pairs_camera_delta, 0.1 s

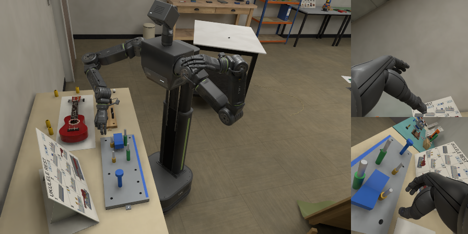R -391 72 1365, -11 80 59, 8 60 -80, 38, tips 12 14 104, 20 65 105, 6 65 105, -9 34 55, -19 33 49. L 55 -196 988, -89 35 29, 42 37 83, 81, tips 13 10 103, 18 -89 104, 3 -90 105, -11 -90 102, -24 -88 86. Base. Camera 1844, 9 -81 -58

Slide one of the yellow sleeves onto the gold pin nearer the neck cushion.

R: position x=-62 y=-20 z=+6 rotation rx=-0.5 ry=+5.1 rz=+3.7 thumb thumb_x=+0 thumb_y=+0 thumb_z=+0 index index_x=+0 index_y=+0 index_z=+0 middle middle_x=+0 middle_y=-1 middle_z=+0 ring ring_x=+0 ring_y=+0 ring_z=+0 little little_x=+1 little_y=+0 little_z=+0 | L: position x=+0 y=-1 z=+0 rotation rx=+0.0 ry=+0.0 rz=-0.1 | base forward=+0 left=+0 turn_left=+0.0
